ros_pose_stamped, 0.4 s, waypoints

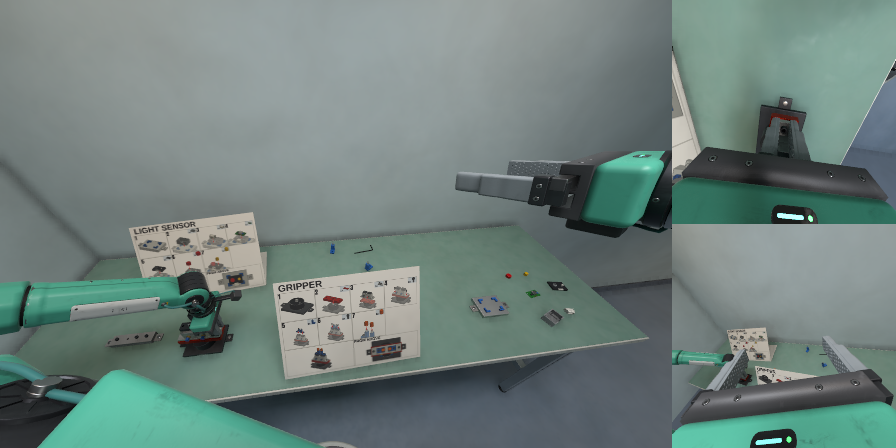R 436 -102 1507, 64 70 -32, 71 -69 -11, 110. L 361 469 935, 0 1 -100, -92 -38 0, 14. Base. Head 15 40. Camera 137 24 1638, 74 20 -64, 26 -96 0
right_pose: {position: {x: 0.4364, y: -0.1021, z: 1.5066}, orientation: {x: -0.759, y: -0.287, z: -0.520, w: 0.267}}
right_gripper: {position: 0.1100}
left_pose: {position: {x: 0.3605, y: 0.4694, z: 0.9354}, orientation: {x: -0.831, y: 0.556, z: 0.004, w: 0.004}}
left_gripper: {position: 0.0138}
base: {forward: 0.0000, left: 0.0000, turn_left: 0.000}
head: {pan: 0.267, tilt: 0.690}

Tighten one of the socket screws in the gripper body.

right_pose: {position: {x: 0.4364, y: -0.1024, z: 1.5066}, orientation: {x: -0.759, y: -0.287, z: -0.520, w: 0.267}}
left_pose: {position: {x: 0.3632, y: 0.4705, z: 0.9352}, orientation: {x: -0.931, y: 0.364, z: 0.005, w: 0.003}}
